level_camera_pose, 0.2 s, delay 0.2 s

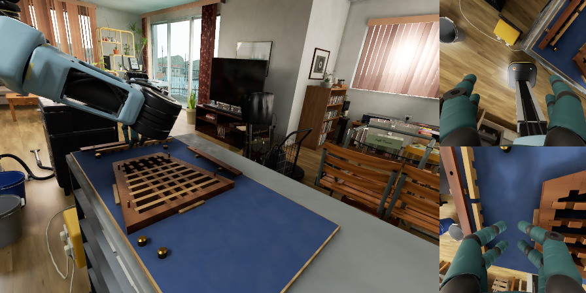R -297 291 762, -15 98 15, 67 21 -72, 15, tips 19 -16 131, 19 16 131, -19 16 131, -19 -16 131. L -646 64 742, 0 100 0, 97 0 -25, 112, tips 19 66 131, 19 -66 131, -19 -66 131, -19 66 131. Base. Camera 372, 3 35 94, 100 -8 0
R426573440485598515567521428015t500500500i500500500m500500500r500500500 L339516435500600500597500475112t500500500i500500500m500500500r500500500 B500500500

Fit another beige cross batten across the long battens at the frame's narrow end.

R407573455481596521565529429015 L338516435500600500597500475112
